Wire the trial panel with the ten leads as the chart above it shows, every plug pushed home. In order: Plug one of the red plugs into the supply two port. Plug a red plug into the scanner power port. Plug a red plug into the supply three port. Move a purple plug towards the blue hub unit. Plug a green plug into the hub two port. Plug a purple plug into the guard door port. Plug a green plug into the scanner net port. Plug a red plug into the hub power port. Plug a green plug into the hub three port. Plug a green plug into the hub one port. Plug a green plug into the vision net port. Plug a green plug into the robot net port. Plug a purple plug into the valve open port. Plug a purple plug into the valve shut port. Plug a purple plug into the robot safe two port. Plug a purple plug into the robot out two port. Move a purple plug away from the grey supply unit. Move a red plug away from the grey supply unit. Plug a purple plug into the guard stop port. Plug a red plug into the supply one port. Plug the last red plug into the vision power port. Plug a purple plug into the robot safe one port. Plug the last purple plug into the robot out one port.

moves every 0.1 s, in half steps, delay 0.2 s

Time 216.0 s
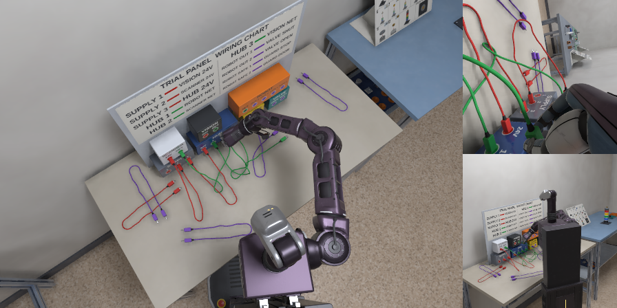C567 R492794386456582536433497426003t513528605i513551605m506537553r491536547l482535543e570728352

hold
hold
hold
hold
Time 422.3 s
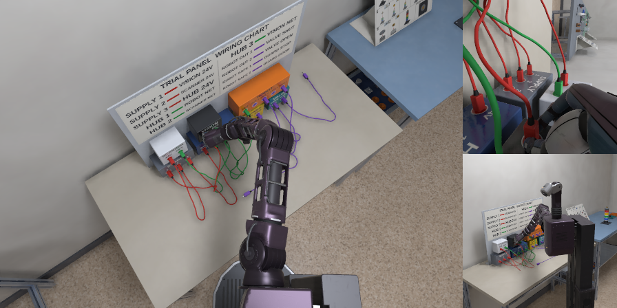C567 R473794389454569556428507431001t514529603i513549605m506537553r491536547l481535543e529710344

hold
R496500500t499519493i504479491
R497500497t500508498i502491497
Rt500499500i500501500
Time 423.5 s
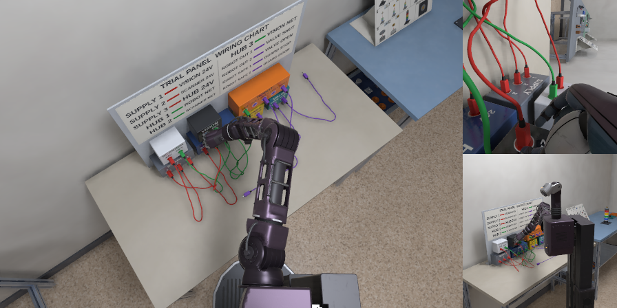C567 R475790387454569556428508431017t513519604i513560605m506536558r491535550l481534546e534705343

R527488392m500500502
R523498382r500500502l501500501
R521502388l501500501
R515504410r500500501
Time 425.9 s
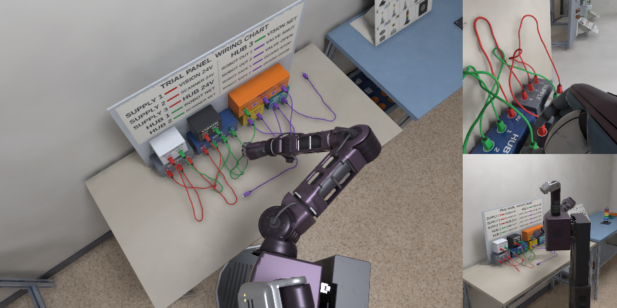C567 R514784373466568564416508447017t513519604i513560605m505536562r492534556l482533550e585700338

hold
hold
R498502494500494500500
R501508491500488500500
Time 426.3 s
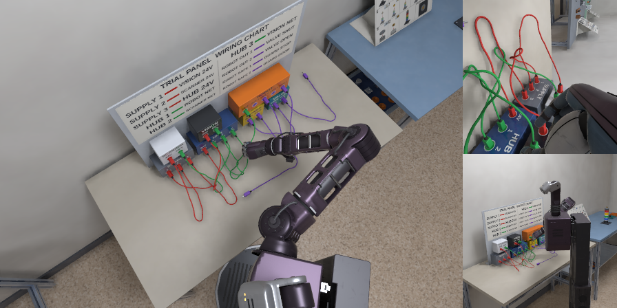C567 R515785374466569564416508447017t513519604i513560605m505536562r492534556l482533550e585700338

R503518486500478500500
R505524481501470502500
R506528478501464502500
R505528476499460503500
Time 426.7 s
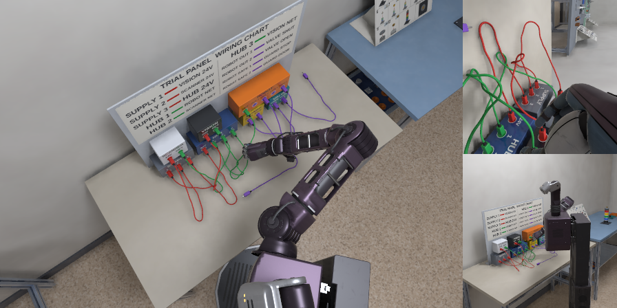C567 R515787372459568560422507438017t513519604i513560605m505536562r492534556l482533550e580698342

R507528475498460501500
R507530475498460501500
R505530476499460503500
R505530476499460503500
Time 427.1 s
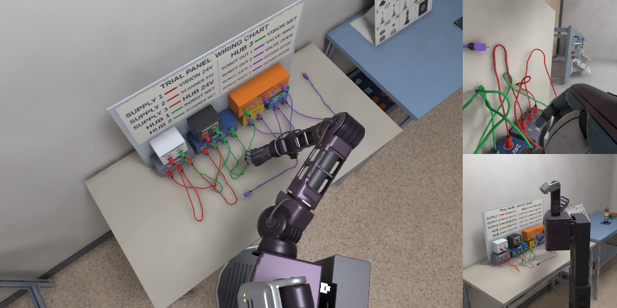C567 R516791368445568549438506422017t513519604i513560605m505536562r492534556l482533550e574698347

R507528475499460503500
R505528476498460501500
R505528474498460501500
R503530475500460500500
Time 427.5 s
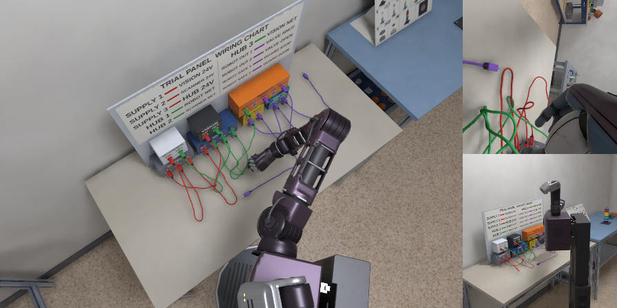C567 R518797363433567532461504408017t513519604i513560605m505536562r492534556l482533550e567703353

R505530476500460500500
R505530476498460501500
R504528477498460501500
R504528477498460501500
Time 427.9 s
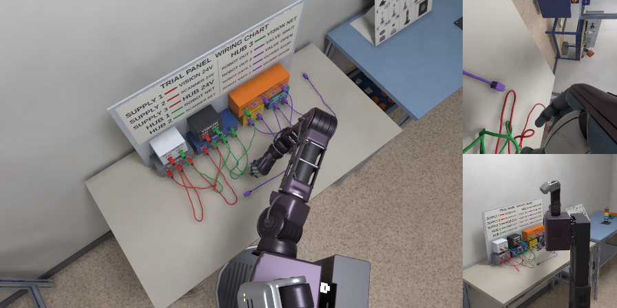C567 R519803358426567512487504401017t513519604i513560605m505536562r492534556l482533550e560708357

R504528477498460501500
R504530477498460501500
R502530478498460501500
R502530478498460501500
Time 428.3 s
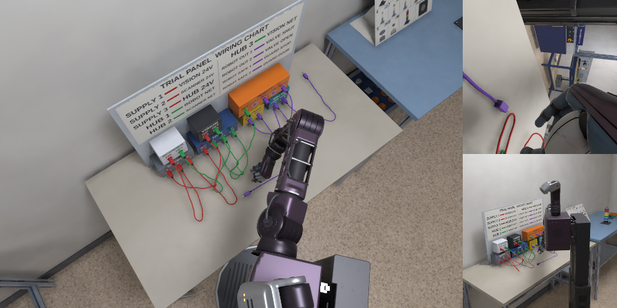C567 R520809353426566488518502402017t513519604i513560605m505536562r492534556l482533550e551716360

R502526478497462499500
R502524480499464498500
R501518482500472500500
R501514487500482500500
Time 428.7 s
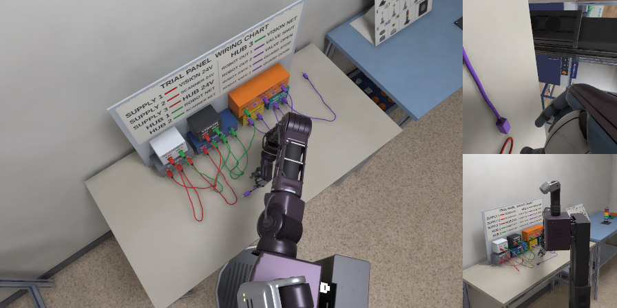C567 R521815348430565470540501409017t513519604i513560605m505536562r492534556l482533550e546721361

R501506491500492500500
R500502496500496500500
hold
hold
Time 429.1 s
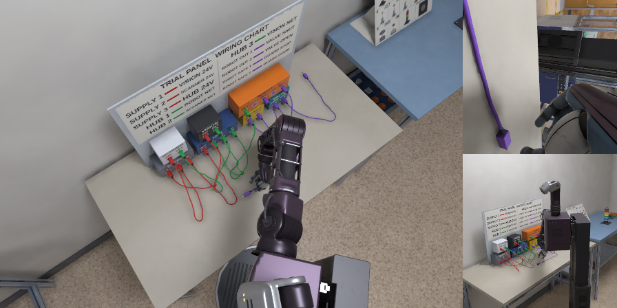C567 R522818346435565460553500415017t513519604i513560605m505536562r492534556l482533550e543725361

R491508495
R483518490501502497500
R474532483
R468540481502500495500
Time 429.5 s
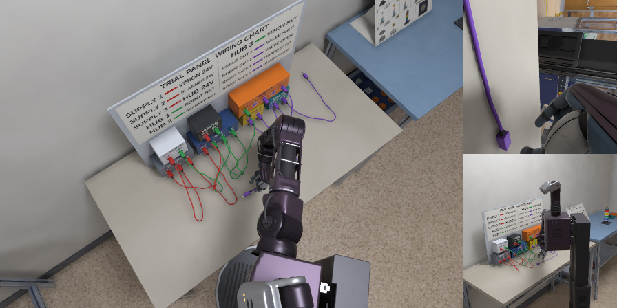C567 R521819345435565459553500415017t513519604i513560605m505536562r492534556l482533550e542726361

R474540483
R479536487
R491524493502502499500
R496514495
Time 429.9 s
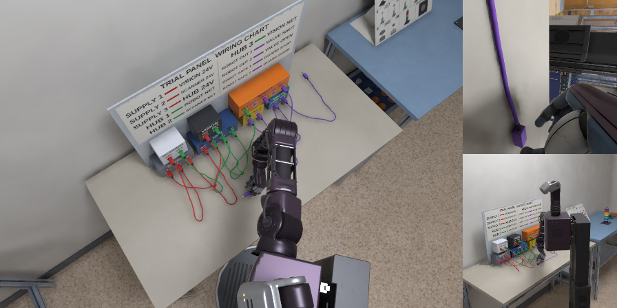C567 R516825342437566460553500415017t513519604i513560605m505536562r492534556l482533550e537731361

R499506498
hold
hold
Rt500504501i500495500
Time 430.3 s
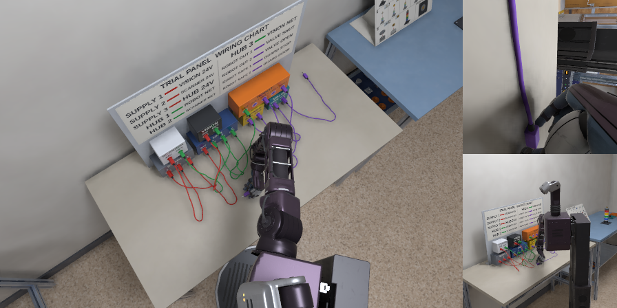C567 R515829342437567461553500415017t513519604i513560605m505536562r492534556l482533550e535734360

hold
Rt499504500i500495500
Rt499505500i500495500
Rt499505500i500495500
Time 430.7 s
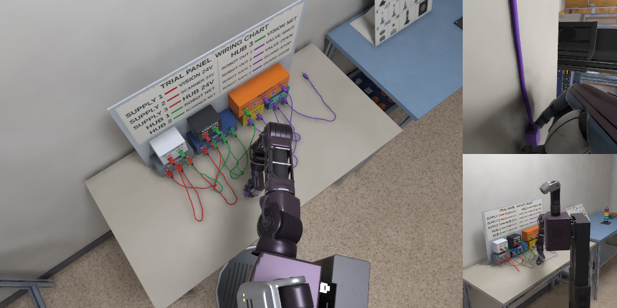C567 R515829342437567461553500415011t513522605i513556605m505536562r492534556l482533550e535734360

Rt500504500i500494500
Rt500505500i500494500
Rt500502499i500498499
R499500498t501507498i501494498m500500499r500500499
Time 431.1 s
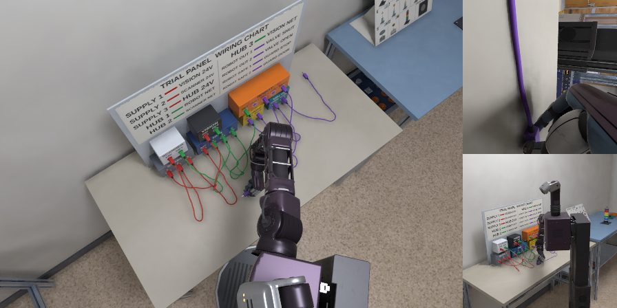C567 R515829342437567461553500415004t512526605i513550606m505536562r492534556l482533550e535734360

Rt501511496i502490496m500500497r500500497l501500498
Rt501513496i502488496
Rm500500497r500500497l501500498
Ri502488495m500500497l501500498
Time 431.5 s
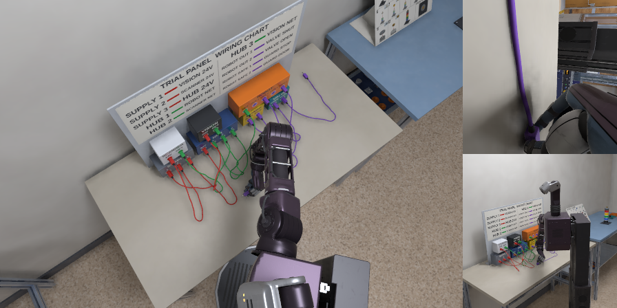C567 R515829342437567461553500415003t512528604i513549606m505537560r492534554l482533549e535734360

Rt502512496r500500498
Rm500500497r500500498l500500498
hold
R499496498i502488496m500500498r500500498l500500498
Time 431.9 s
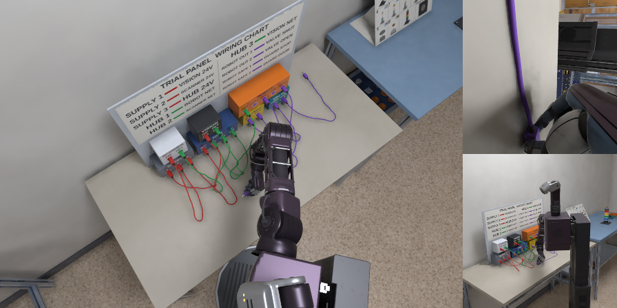C567 R515829342437567461553500415002t512528604i513549605m505537557r492533551l483533546e535734360

R499490498m500500498r500500498l500501498
R499476498
R500460496
R507446486m500501498r500501499l500501499
R519434473498498501500
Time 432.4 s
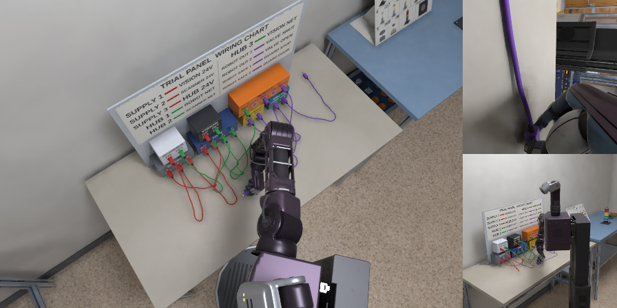C567 R515827342437567461553500415002t512528604i513549605m505537554r492533549l482533544e536732361

R532430457497498503500
R541432442
R539444443497500503500r500501499l500501500
R529460456
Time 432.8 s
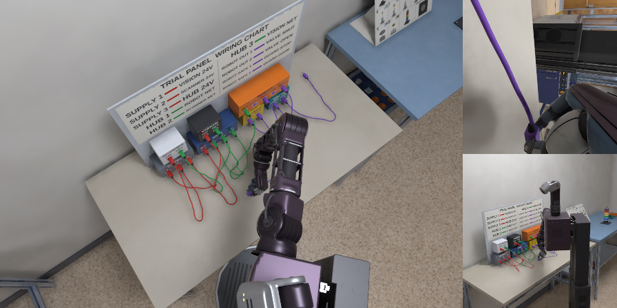C567 R520814336436566460553500415003t512528604i513549605m505538552r492534548l482534543e549718360

R515478474
R506490489
hold
hold
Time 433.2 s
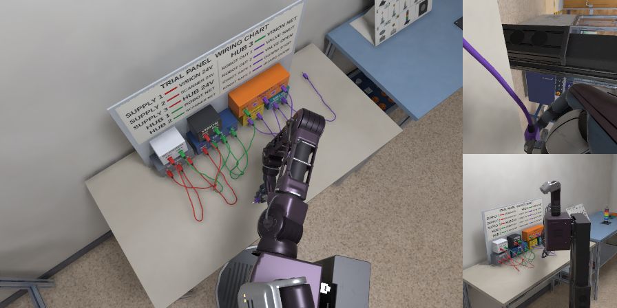C567 R525807329435565460553500415003t512528604i513549605m505538552r492535547l482535543e555712359

hold
hold
B497494495
B492484486
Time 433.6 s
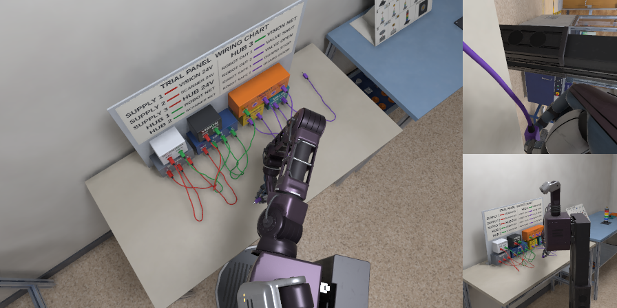C567 R525807329436565460553500415003t512528604i513549605m505538552r492535547l482535543e555712359

B486471475
B480461466
B476454461
B474450458
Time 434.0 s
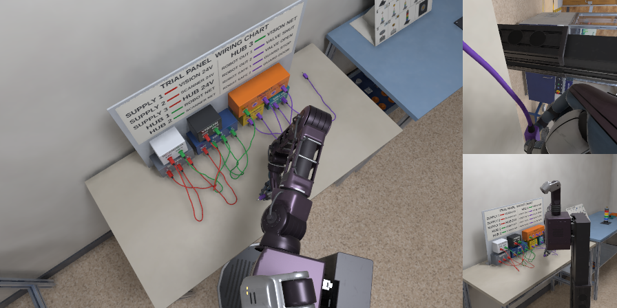C567 R534807336434565463549500413003t512528604i513549605m505538552r492535547l482535543e569712367

B476452459
B478457462
B482466470
B488477480
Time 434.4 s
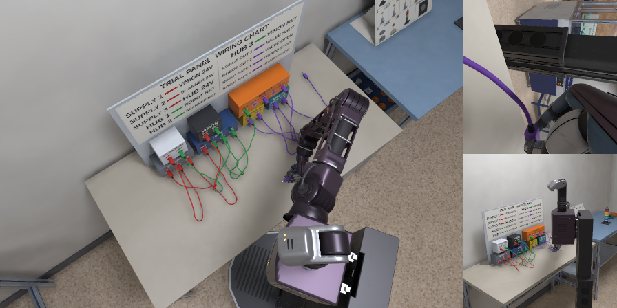C567 R558807352430565470539500408003t512528604i513549605m505538552r492535547l482535543e592712377

B495489491
hold
hold
Rt503512497r499501500
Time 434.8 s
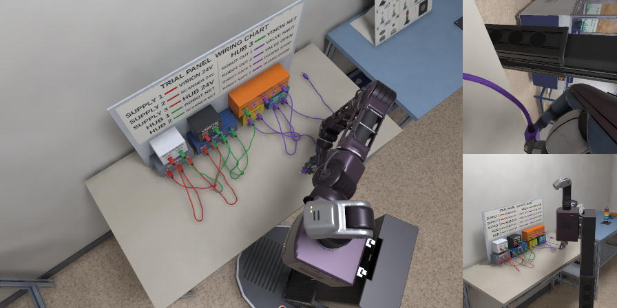C567 R574807359428565475533500406003t512528604i513549605m505538552r492535547l482535543e608712382

hold
hold
hold
hold
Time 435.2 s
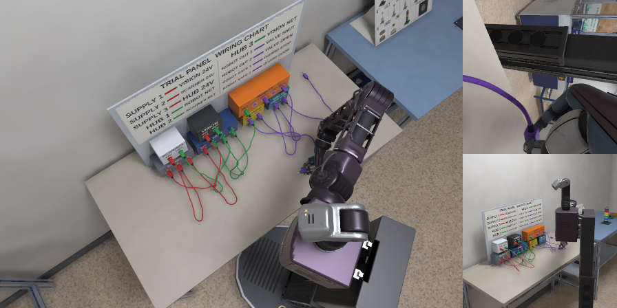C567 R572807358428565474534500406003t513528605i513549605m505538552r491536547l482535543e607712382

hold
hold
hold
hold
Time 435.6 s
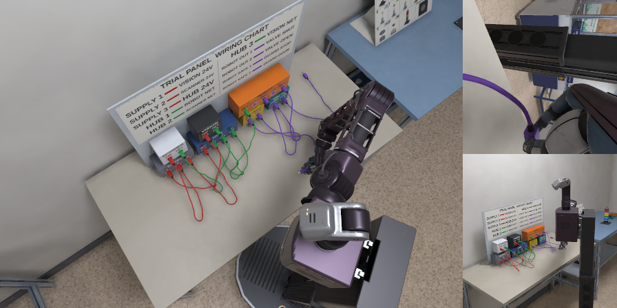C567 R572807359428565474534500406003t514528605i513549605m505538552r491536547l482535543e608712382

hold
R505488496500504500500
R513474495500512500500
R530458494500522500500
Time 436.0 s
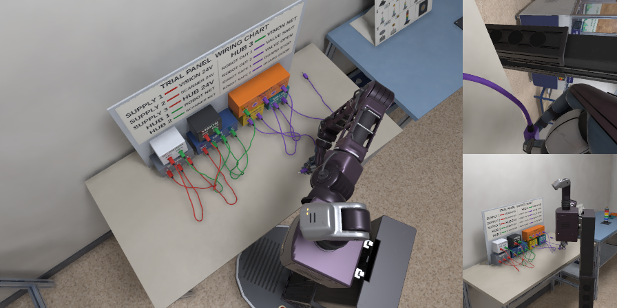C567 R572807359428565474533500406003t514528605i513549605m505538552r491536547l482535543e608712382

R545450499499528498500
R558450511499534498500
R563458526500536500500t501512496
R559460539498538501500
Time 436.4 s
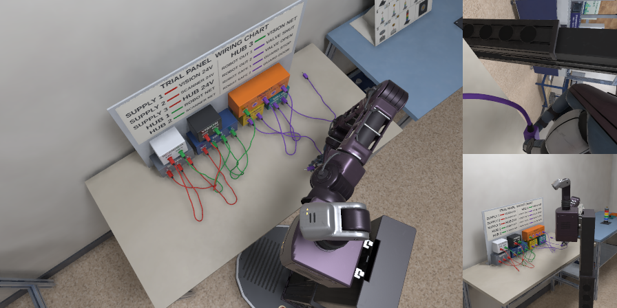C567 R581798359426566488516499401003t514528605i513549605m505538552r491536547l482535543e615702375

R548460548498538501500
R519466557497538499500
R489474569499538498500
R461484579500540500500
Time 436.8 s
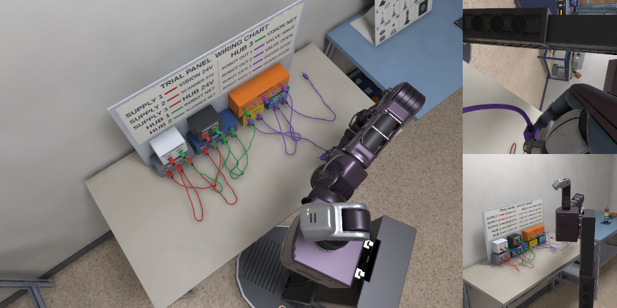C567 R590790369425566506490498401003t513528605i513549605m505538552r491536547l482535543e620697369

R446490585500540500500
R440494587500540500500
R440496587498540501500
R439496588500542500500
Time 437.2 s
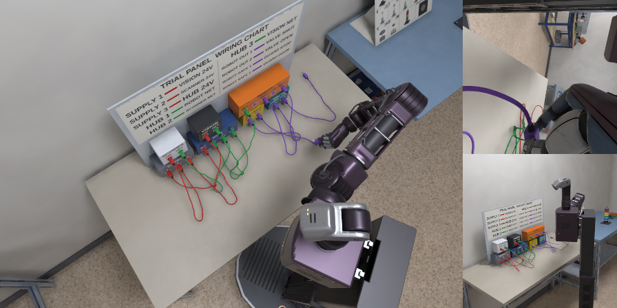C567 R582788386429566525465498407003t513528605i513549605m505538552r491536547l482535543e620697370

R439494588500542500500
R438494586499540498500
R438494586499540498500
R439496588500540500500
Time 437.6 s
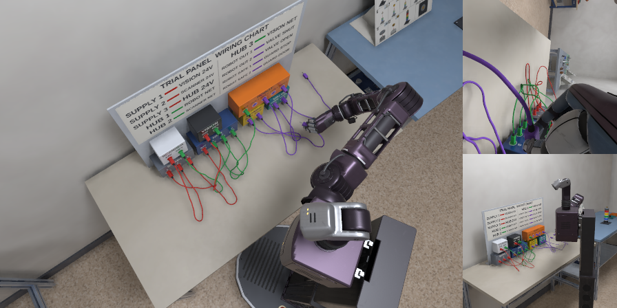C567 R571787404439566543441497420003t513528605i513549605m505538552r491536547l482535543e618700372

R439496588500540500500
R442502580500536500500
R448512569500530500500
R460526551500520500500
